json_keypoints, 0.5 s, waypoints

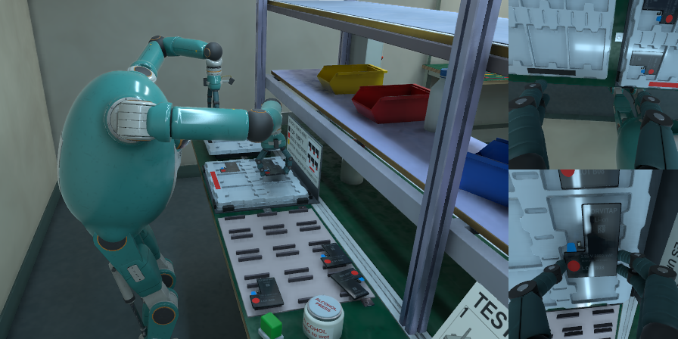R 494 1 62, 7 -5 -100, 100 0 7, 71, tips 0 -46 145, 12 41 147, -12 41 146. L 323 318 211, 0 1 -100, 0 -100 -1, 126, tips 0 76 146, 12 -74 147, -12 -74 147. Base. Camera 75 -1392 709, 22 89 -40, 97 -23 1
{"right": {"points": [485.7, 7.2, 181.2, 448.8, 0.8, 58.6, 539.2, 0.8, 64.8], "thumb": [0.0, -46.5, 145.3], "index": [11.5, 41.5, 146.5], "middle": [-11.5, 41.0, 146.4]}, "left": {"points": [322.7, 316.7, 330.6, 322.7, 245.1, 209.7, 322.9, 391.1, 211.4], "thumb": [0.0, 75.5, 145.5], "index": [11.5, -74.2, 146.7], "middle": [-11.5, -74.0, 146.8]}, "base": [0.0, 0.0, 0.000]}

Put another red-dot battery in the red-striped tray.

{"right": {"points": [482.1, 12.1, 177.6, 457.8, 2.0, 54.5, 533.2, 2.3, 63.0], "thumb": [0.0, -37.7, 144.7], "index": [11.5, 33.9, 145.9], "middle": [-11.5, 33.4, 145.7]}, "left": {"points": [322.5, 316.4, 330.7, 322.5, 244.7, 209.9, 322.7, 390.8, 211.5], "thumb": [0.0, 75.4, 145.6], "index": [11.5, -74.1, 146.8], "middle": [-11.5, -73.5, 146.6]}, "base": [0.0, 0.1, 0.000]}
